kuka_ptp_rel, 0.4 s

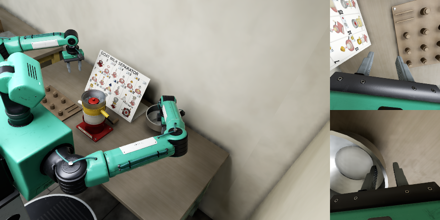R joints 94 28 -110 73 -82 74 -92, 708 -189 61, 0 -2 -100, -69 -72 1, 36. L joints 93 65 -84 101 93 -98 -76, 570 410 214, 0 0 -100, -93 37 0, 50. Torso joints 568. Base. Camera -201 -720 1171, 63 38 -67, 62 -77 15

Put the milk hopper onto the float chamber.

R: PTP_REL {A1 0.01, A2 -0.05, A3 -0.01, A4 -0.04, A5 0.01, A6 0.08, A7 -0.01}
R: GRIP(0.0)
